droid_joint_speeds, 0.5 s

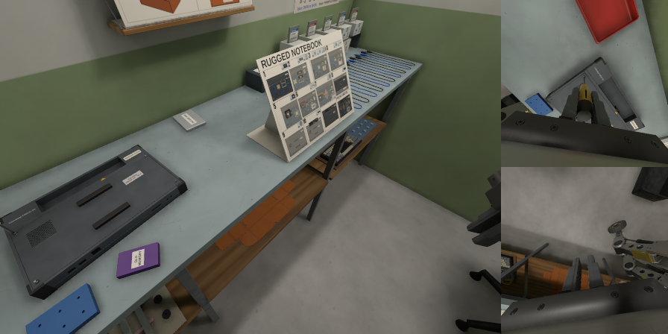R joints 79 102 -81 130 -90 87 -44, 270 -400 977, 1 0 -100, -95 31 -1, 13. L joints 67 94 -62 101 -87 95 97, 337 502 1018, 0 -1 -100, 100 -2 0, 21. Torso joints 437. Base. Camera 120 -2 1310, 69 -2 -72, -3 -100 0

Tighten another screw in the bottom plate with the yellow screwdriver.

[0.00, 0.00, 0.00, 0.00, 0.00, 0.00, 0.00, 0.88, -0.05, -0.01, 0.05, 0.00, 0.00, 0.00, -1.41, 1.00, 0.000, 0.000, 0.000, 0.000]
